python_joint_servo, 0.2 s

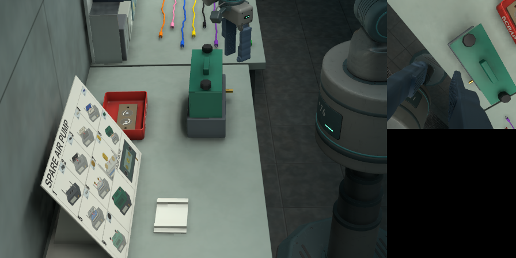R joints 9 9 122 0 49 152, 438 -68 267, 0 0 -100, 32 -95 0, 41. Torso joints 264. Camera 965 1348 1146, -22 -77 -60, -95 30 -2
arm.servo_j([0.163, 0.158, 2.134, -0.003, 0.847, 2.660])
arm.gripper.move(0.041)
torso.move(0.264)

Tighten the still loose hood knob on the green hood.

finish()
